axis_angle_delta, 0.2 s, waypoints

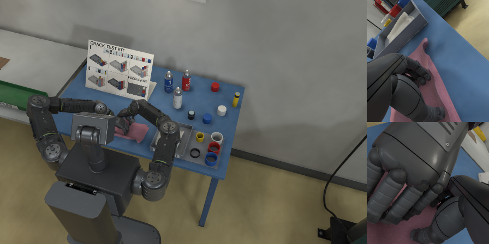R 537 146 14, 0 0 -100, 4 100 0, 48, tips 13 9 105, 18 70 105, 3 70 105, -10 70 102, -23 71 92. L 462 144 13, 0 0 -100, -10 99 0, 48, tips 13 -9 104, 17 -70 106, 3 -70 105, -10 -70 102, -23 -72 92. Base. Camera -411 -411 1356, 62 14 -78, 28 -96 6

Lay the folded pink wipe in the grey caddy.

right position: 0.0 0.0 -0.3; gripper: 4.0; thumb: 0.0 0.5 0.0; index: 0.0 -0.4 0.0; middle: 0.0 -0.4 0.0; ring: 0.0 -0.4 0.0; little: 0.0 -0.3 0.0
left position: 0.0 0.0 -0.3; rotation: 0.14 -0.22 -0.97 0.1; gripper: 4.1; thumb: 0.0 -0.5 0.0; index: 0.0 0.3 0.0; middle: 0.0 0.4 0.0; ring: 0.0 0.4 0.0; little: 0.0 0.3 0.0
base: 0.0 -0.1 0.0
